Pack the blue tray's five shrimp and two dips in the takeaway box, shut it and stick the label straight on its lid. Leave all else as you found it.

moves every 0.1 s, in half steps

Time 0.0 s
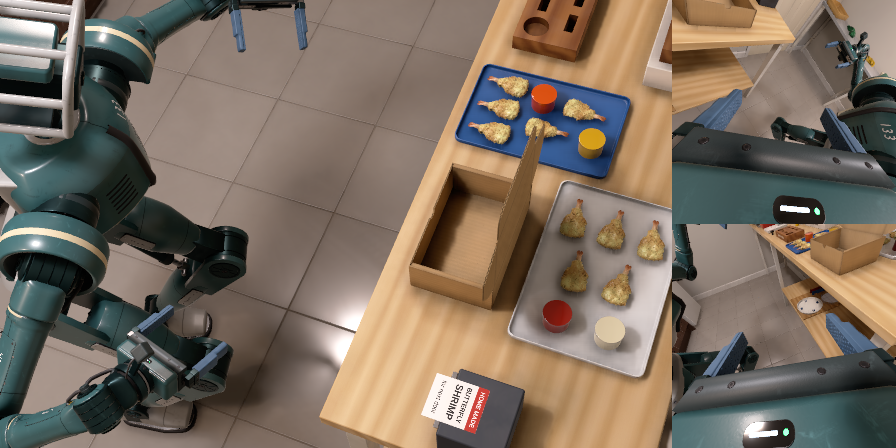C558 R406861424557535575580499440110e314884389 L438837552509546412412462471110e395873623

R500500500500500500460
R500500500500500500460 L507504501503498501500
R500500500500500500460 L516508500505494502494
R500500500500500500460 L532516500509486504500
R500500500500500500460 L551524501515478506496
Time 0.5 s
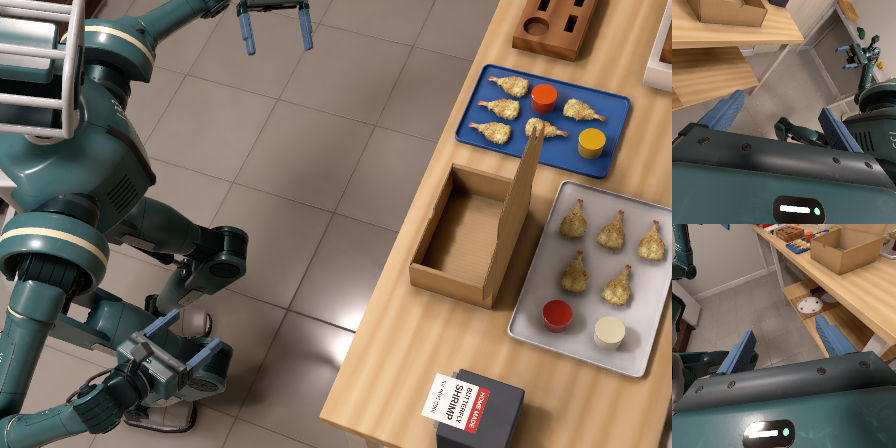C558 R406861424557535575580499440079e314884389 L443840552514551415415462463100e396871624

R500500500500500500460 L565532502517474506500
R500500500500500500460 L573534503520472507495
R500500500500500500465 L573536503520470507500
L573534503520470507495
L571534504520470507500
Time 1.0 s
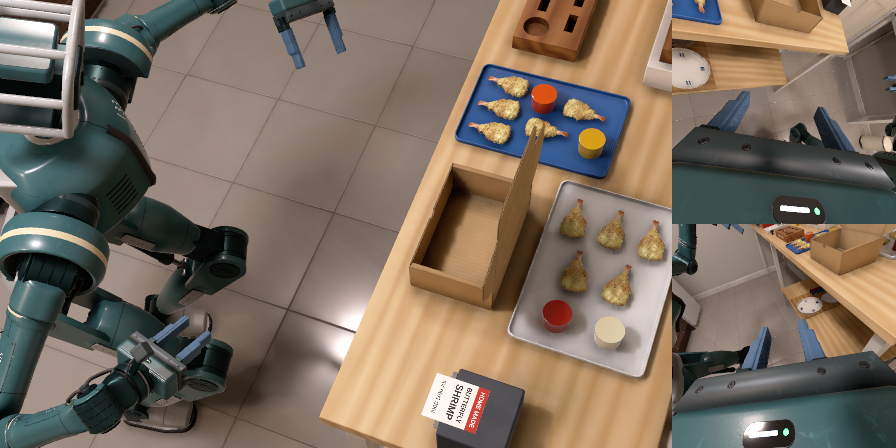C558 R406861424557535575580499440034e314884389 L462849553530566431431465437090e401866622

L572534505523470508496
L571534504522470506500
L571534504520470507495
L569534505520470507500
L570534506522470506495
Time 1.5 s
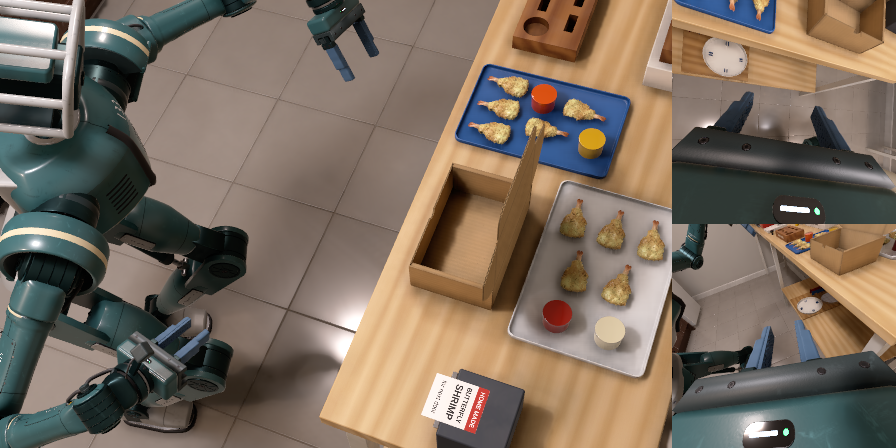C558 R406861424557535575580499440030e314884389 L480858554540580454452475416077e411863614

L570534506523470508500
L569534505521470509496
L567532506520470507500
L567532506522470506496
L567532506522472506500
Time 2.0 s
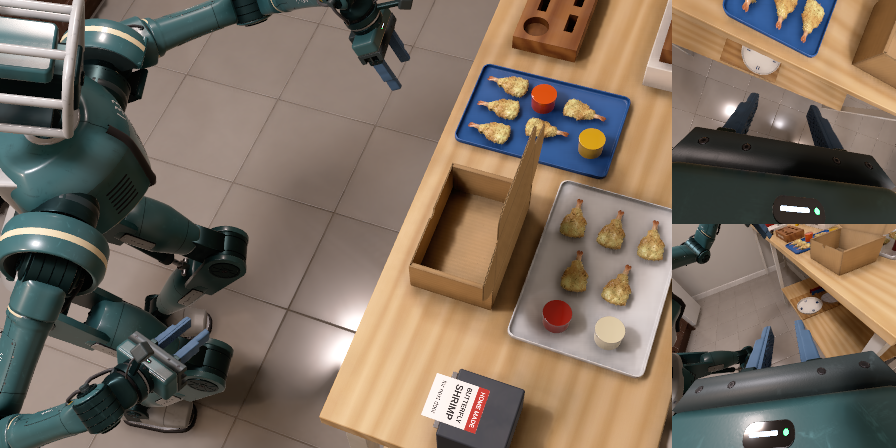C558 R406861424557535575580499440030e314884389 L498867556542589482478490403068e421858603

L563530506519474505500
L551524506515478506500
L536516503511484503500
L519510501507490501500
L509504500503496501497
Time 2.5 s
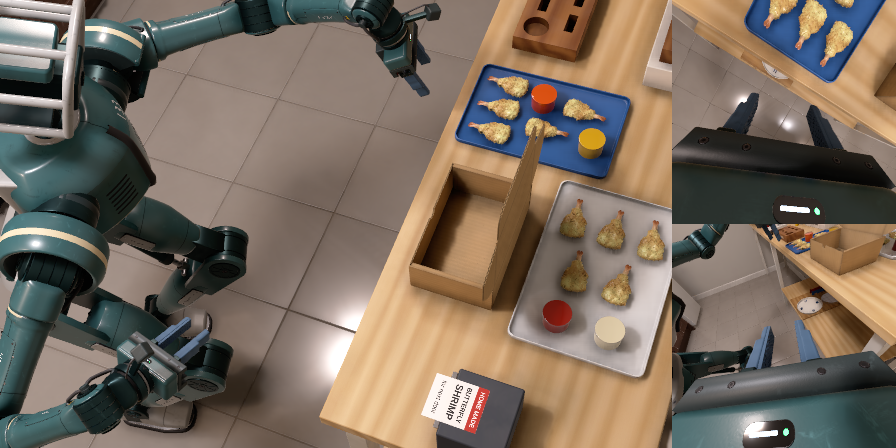C558 R406861424557535575580499440030e314884389 L508872557540592498494500400068e428854592

L503502501500500500497
L499500498
hold
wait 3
R501500502
R502500503500498500500
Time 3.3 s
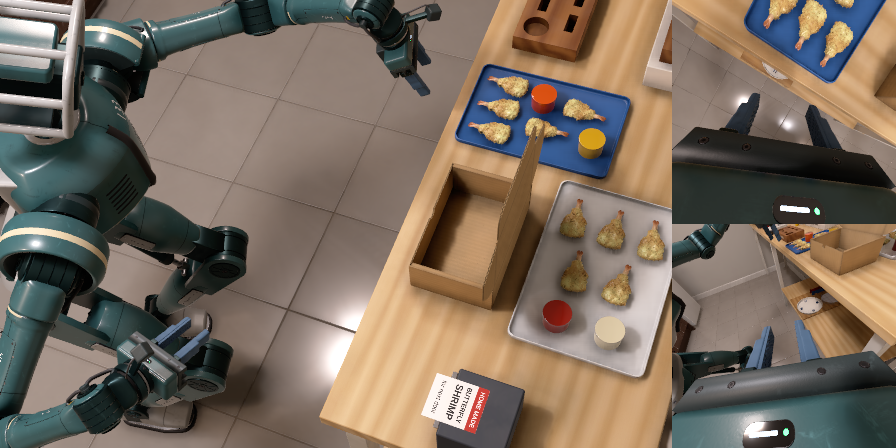C558 R407861424557535575580499440030e314884389 L508872557540592497493500400065e428854592

R506498506503496501500e514506497
R508498509503494501500e520510495
R509498511503494501500e525512495
R510498513503492501500e528510493
R512496516503490501500e535510492
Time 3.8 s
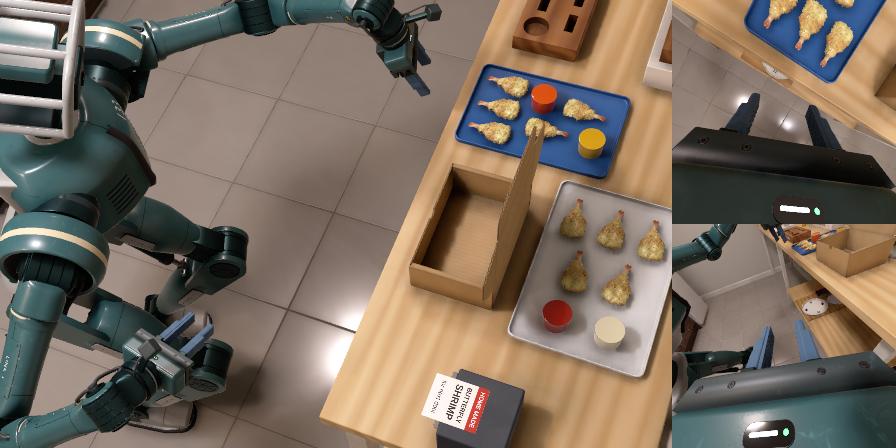C558 R408860427553533578583500444030e319886388 L508872557540592497493500400065e428854592

R514496520501490502500e539508492
R515494522501490502500e542508490
R515494522501488502500e547508490
R515494523499486503500e553504488
R516492525497486504500e556500489
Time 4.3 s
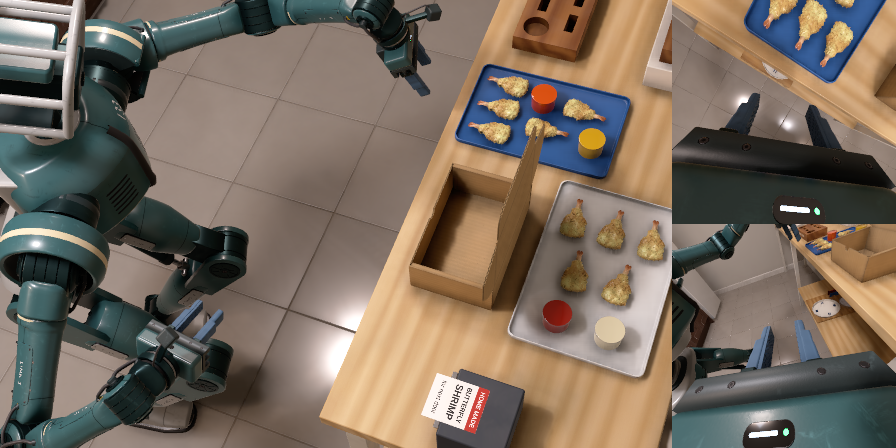C558 R412859432543534584588502453030e331888385 L508872557540592497493500400065e428854592

R517492527496484505500e559496487
R517490527496484505500e559494487
R517490527493486504500e559490487
R515490526490486506500e559484487
R514490524488486507500e561478486
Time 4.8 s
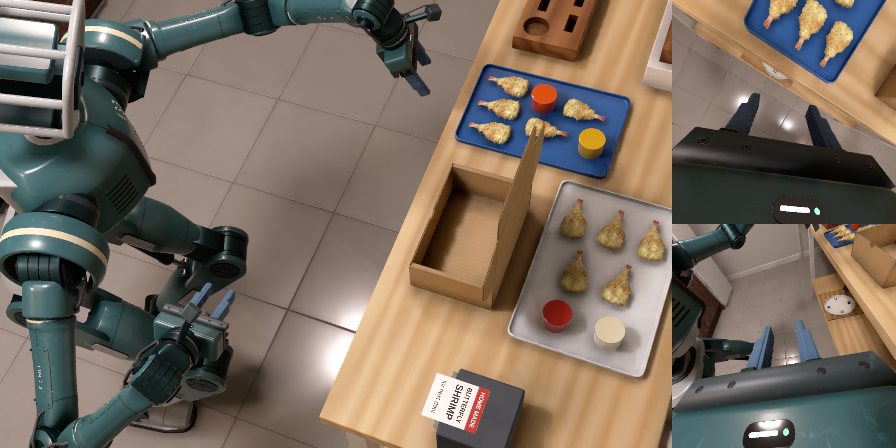C558 R416856439530540586594504466030e346886382 L508872557540592497493500400065e428854592

R515490522485488506500e558474488
R515492519483490507500e555470487
R515490514482492508500e553464488
R513490511481492506500e549460489
R511490508479496507500e544456489
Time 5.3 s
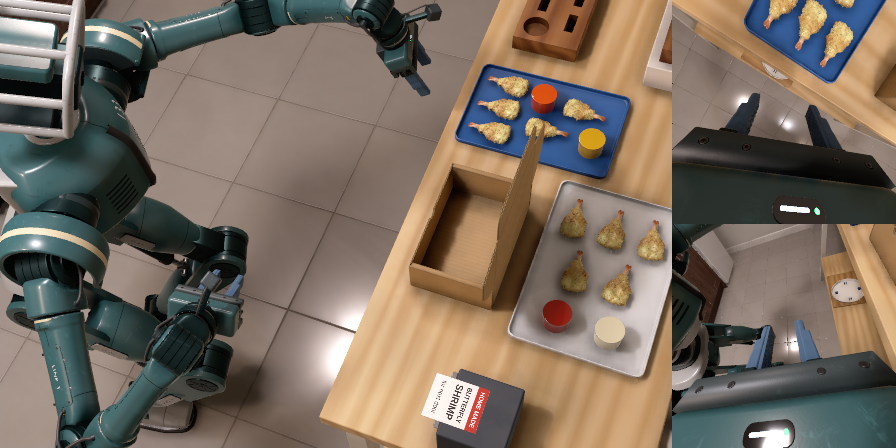C558 R420854444519555582596506474030e360877379 L508872557540592497493500400065e428854592

R514490504479498507500e540454489
R512490498476500507500e534452490
R512490493476502507500e526450490
R510490490476506507500e519446489
R509488483476508507500e518450492
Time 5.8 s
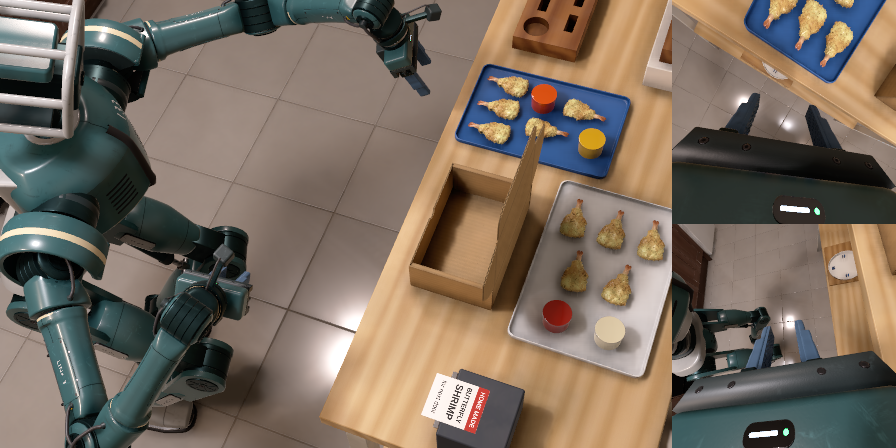C558 R423852443515572568596506472030e369864376 L508872557540592497493500400065e428854592

R510486481478510506500e515452494
R508488477480510505500e505452493
R507488475481512506500e503454494
R505486472482514505500e496456493
R505486472482514505500e497458495
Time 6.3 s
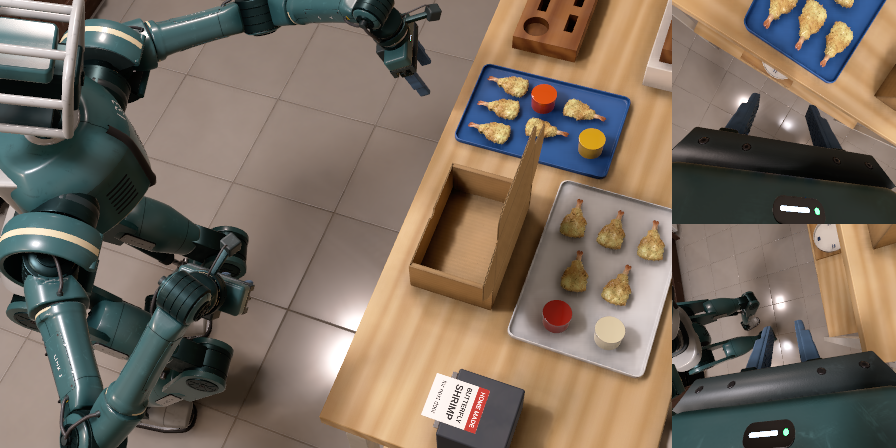C558 R425848437517584552592505461030e371852375 L508872557540592497493500400065e428854592

R504486470484514504500e495460496
R502486471486514503500e496468497
R500486472488514502500e493474495
R500488475488512502500e492474498 Le500500500
R500488475489512501500e490474499
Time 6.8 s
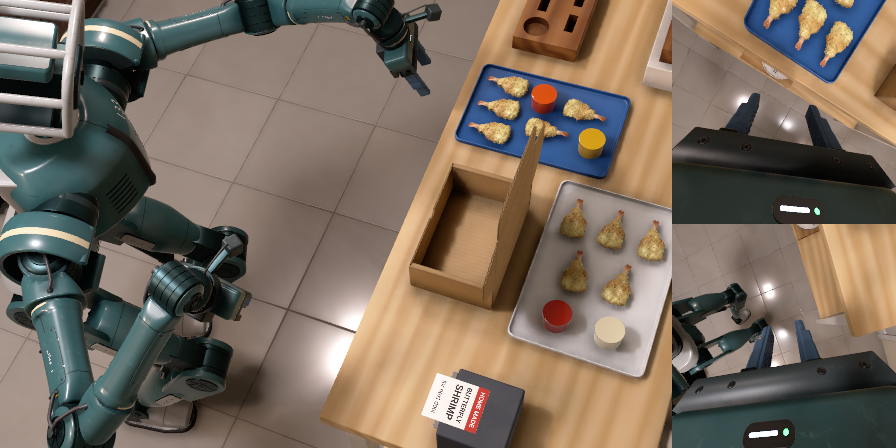C558 R426845430520590538587502450030e369844374 L508872557540592497493500400065e428854592

R499488478492512502500e493478499
R498490480494510501500e492488498
R498494485494508501500e496486500
R500496488497506502500 L500500500
R500496491498504501500
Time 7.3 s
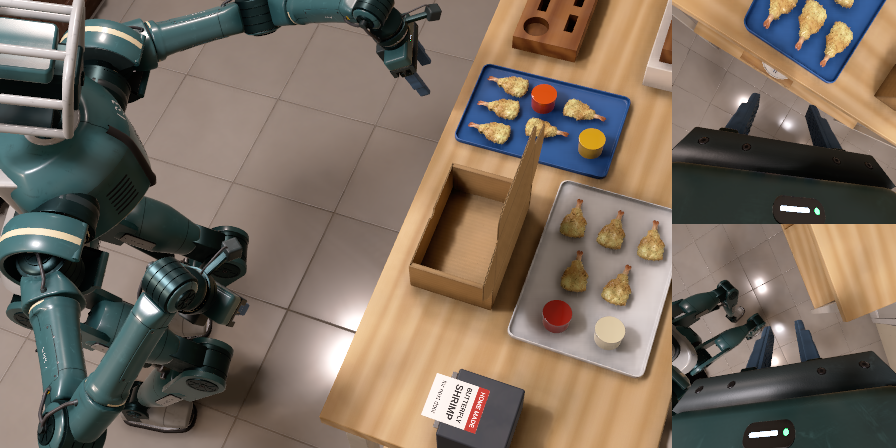C558 R425843425521592531582500443030e367840373 L508872557540592497493500400065e428854592

R499498494
hold
R500500500
hold
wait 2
B504502497
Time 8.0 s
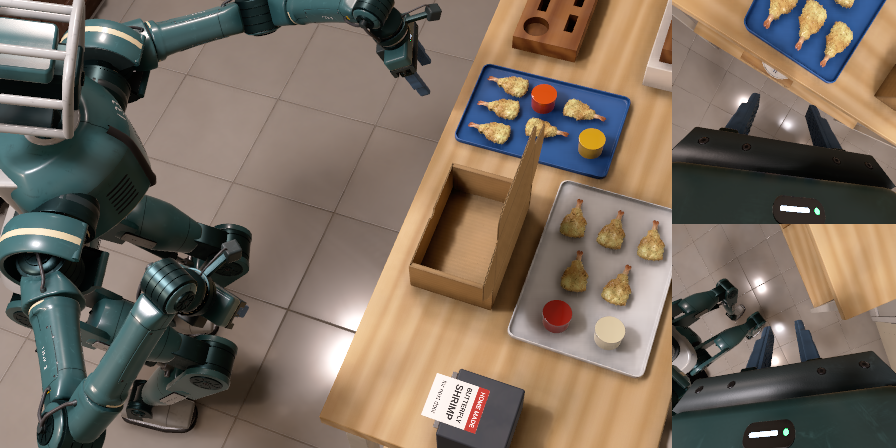C558 R425842425522593531582500442030e367840373 L508871557540592497493500400065e428854592

B514507490
B526514481
R503500501498502501500 B537520474
R503500501 B547525467
B554528462
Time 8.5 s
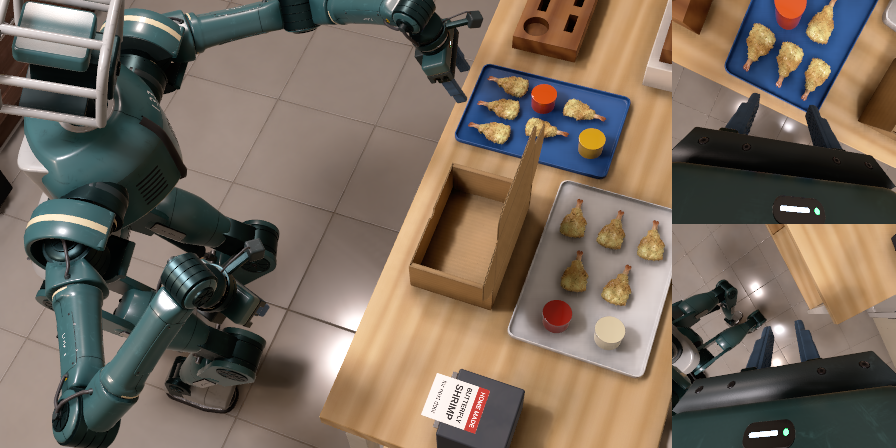C558 R436842425525593528576500435030e373840378 L530871549540592494485500401065e448854591

B558530459
B559530458
B557529460
B553527462
B547524467
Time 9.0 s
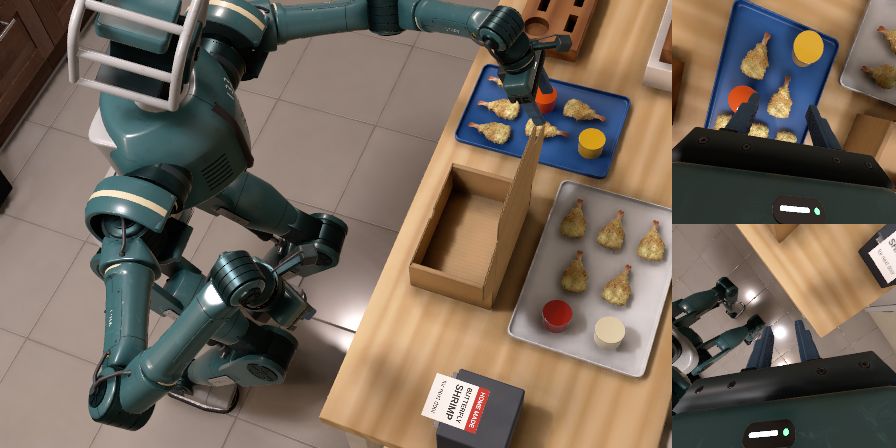C558 R455842422528593524566500425030e385840385 L565872532538592488470500404065e491854586

B537519473
B527514480
B515508489
hold
hold
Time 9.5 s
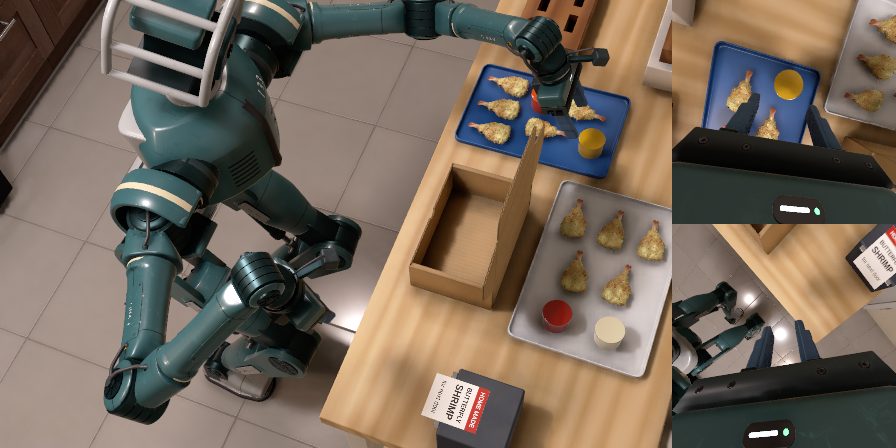C558 R461842421529593523562500422030e391840388 L577872525537592486466500406065e509854581

hold
hold
hold
hold
L505508497
L514520492
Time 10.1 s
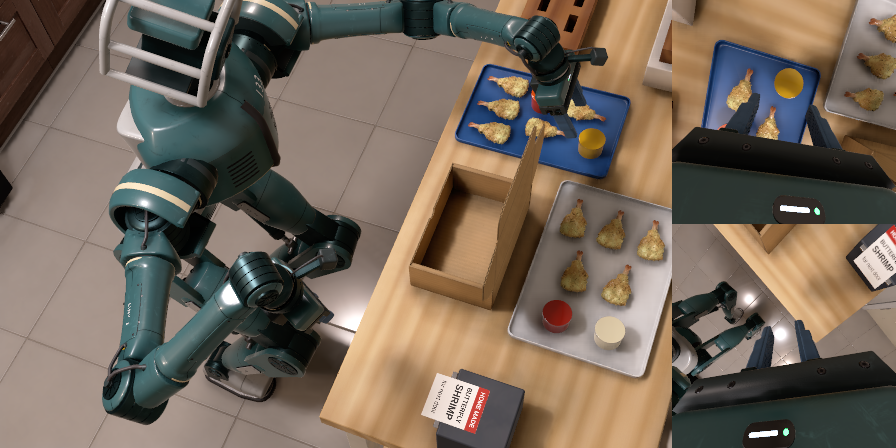C558 R460842421529593523562500422030e390840388 L577872525538592486466500406065e509854581

L526540485
L535552480
L534558483
L527550487
L518540492
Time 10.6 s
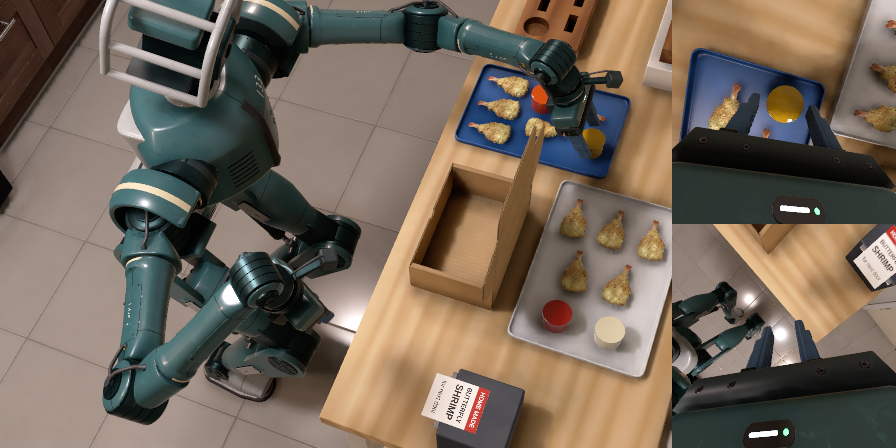C558 R460842421529593523562500422030e390840388 L584884522537592486466500406065e509857575

L511528496
L505516497
hold
L500500500500502500500
L500498500500502500497
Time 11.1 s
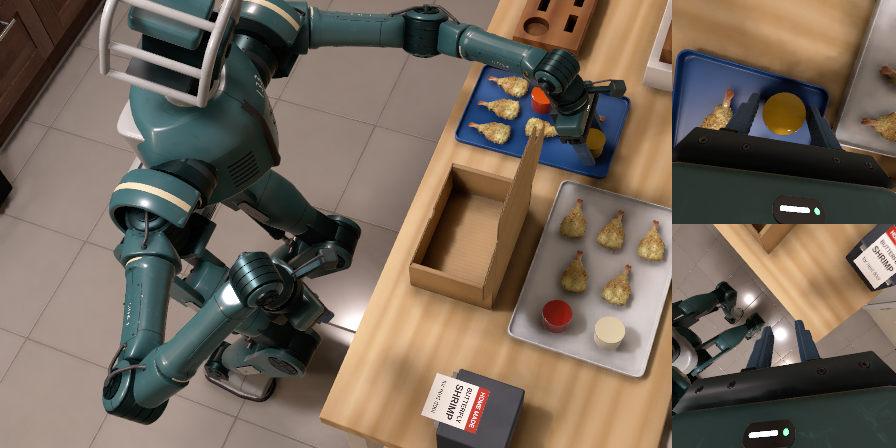C558 R460842421529593523562500422030e390840388 L586888521537592486466500406065e509858574

hold
hold
L500500500500500500497
hold
L500500500500500500497
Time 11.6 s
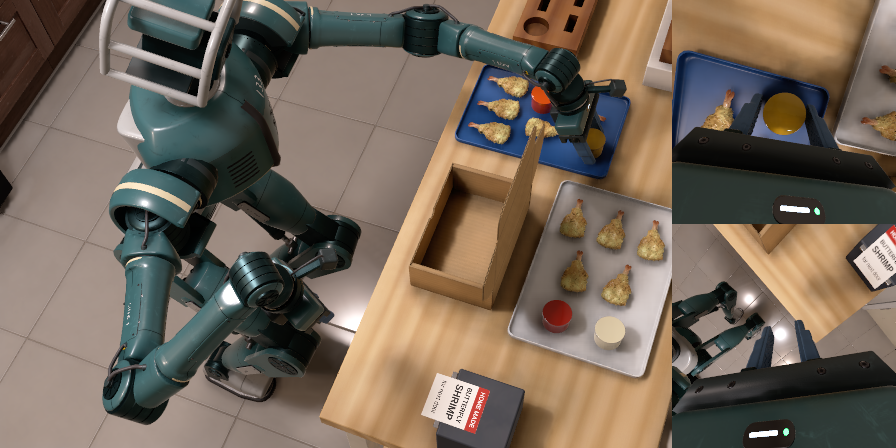C558 R460842421529593523562500422030e390840388 L586888521537592486465500406059e509858574

hold
L500500500500500500497
hold
L500500500500500500497
hold
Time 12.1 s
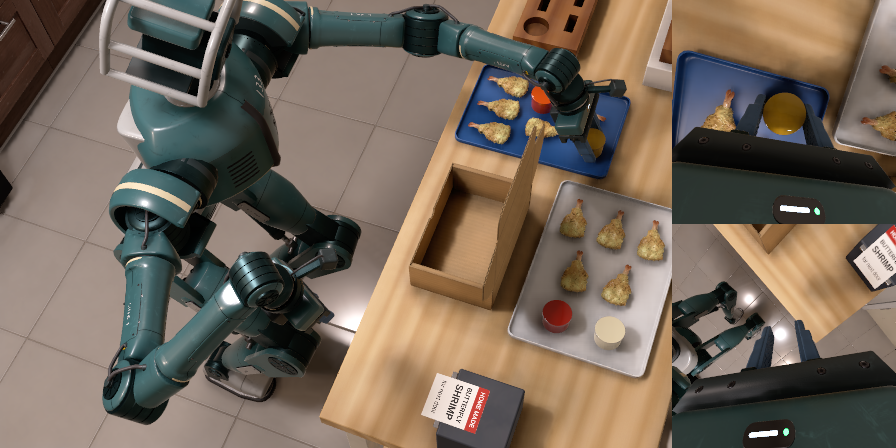C558 R460842421529593523562500422030e390840388 L586888521537592486465500406050e509858574

L500500500500500500497
hold
L500500500500500500497
L500498500
L500488500
L500474500
L493454499
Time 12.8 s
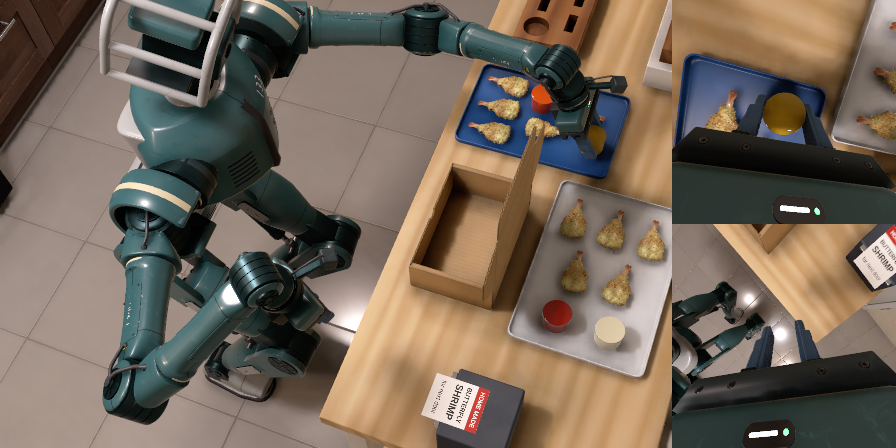C558 R460842421529593523562500422030e390840388 L586885521537592486465500406048e509857573

L487442501
L486446503
L488464502
L492482502
hold
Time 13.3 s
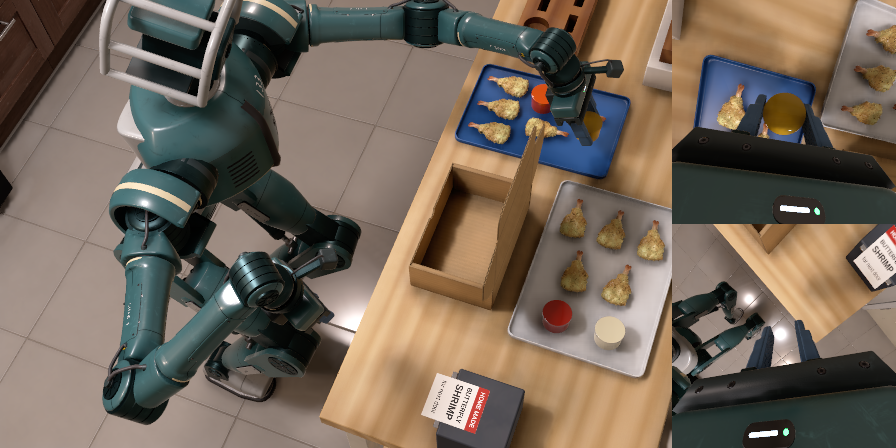C558 R460842421529593523562500422030e390840388 L583875521537592486465500406048e509852575

hold
hold
L487496501
L470490501
L445478504
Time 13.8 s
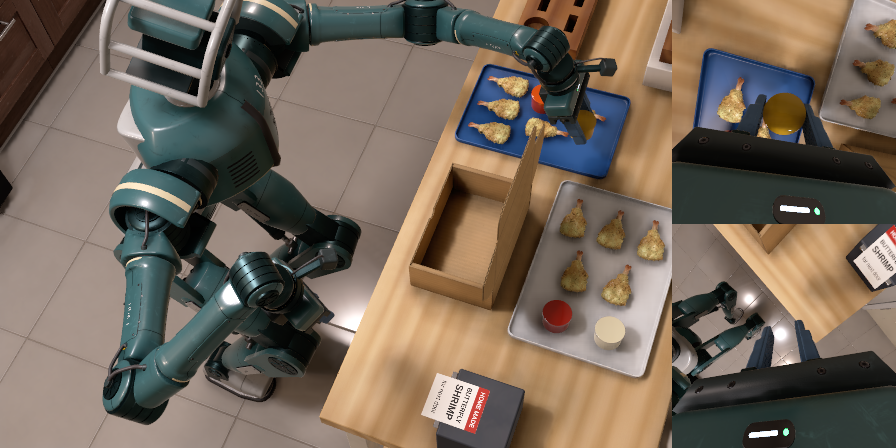C558 R460842421529593523562500422030e390840388 L579874521537592486465500406048e509853577

L422470505
L407464497
L404464488
L405464471498502501500e499480519
L406468456e503452510
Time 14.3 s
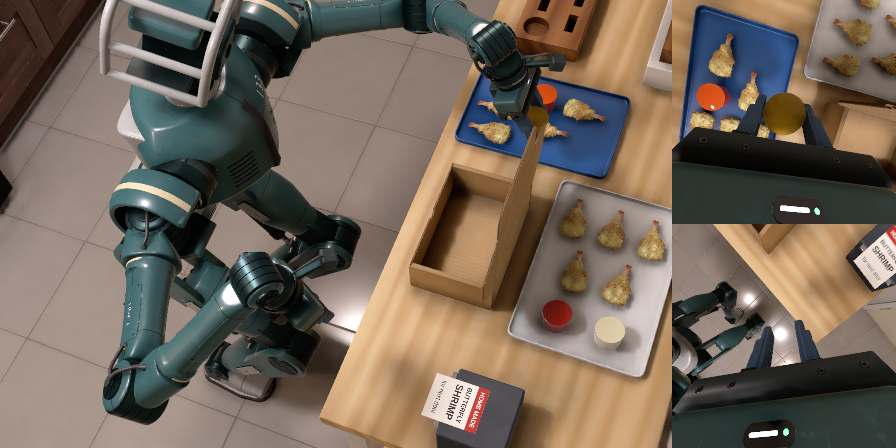C558 R460842421529593523562500422030e390840388 L555865518538591485464500407048e508853585

L417472441e505440493
Re496496500 L425478428501502502500e505434472
L437482416e506442449
L447486410e504460429
L455488408e501478417
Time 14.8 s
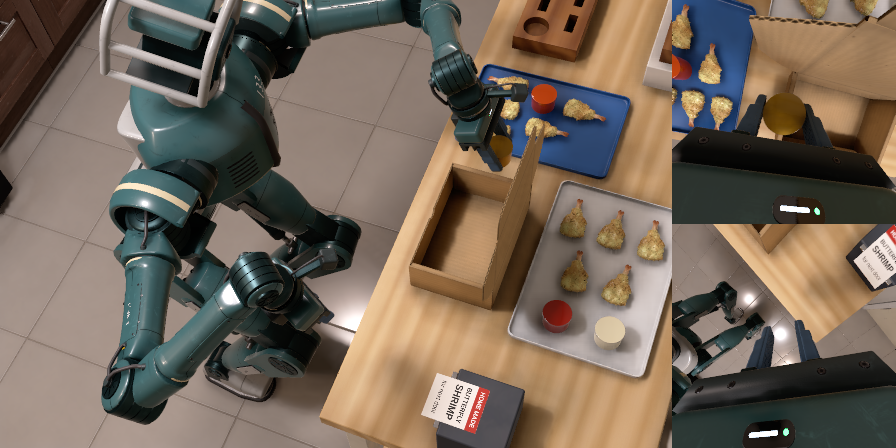C558 R460842421529593523562500422030e390839388 L538860497537592486464500407048e509839576

L460490412500502500500
L472492433
L482496455
L494498481
hold
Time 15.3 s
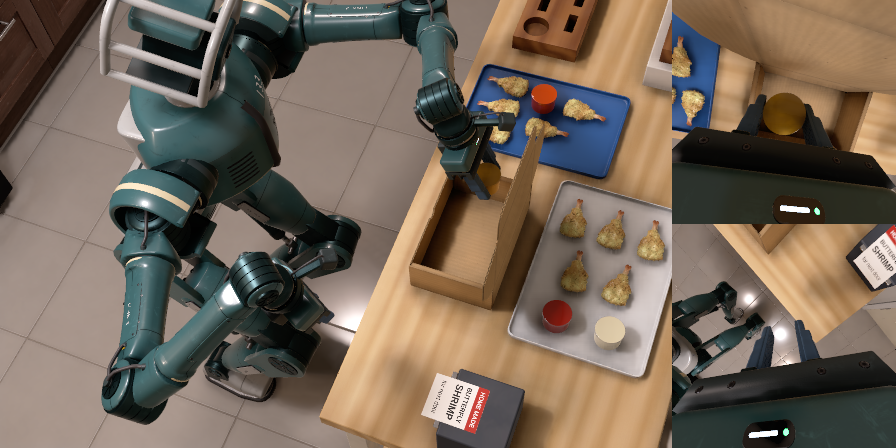C558 R460842421529593523562500422030e390839388 L533858485537592486463500407048e509837562

L500500500
hold
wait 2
L503514501
L503534498
L507566496500502500500
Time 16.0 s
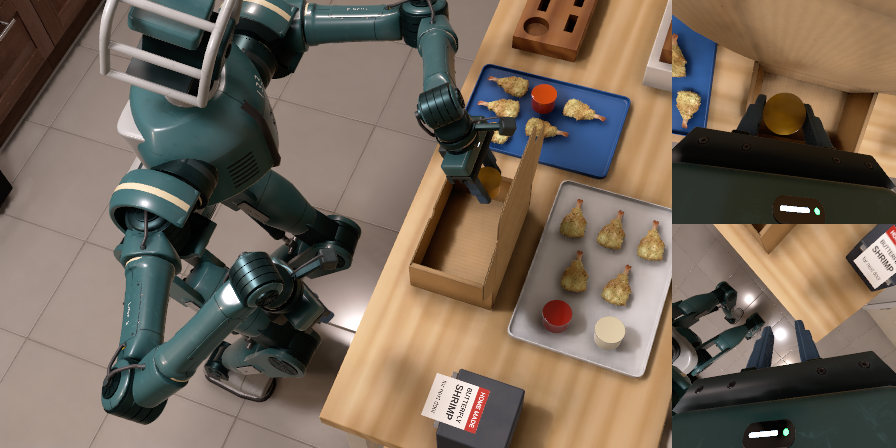C558 R460842421529593523562500422030e390839388 L533863484537592485463500407048e509838562

L510590494
L511600496497502499500
L511596499
L507574501
L504546503500502500507
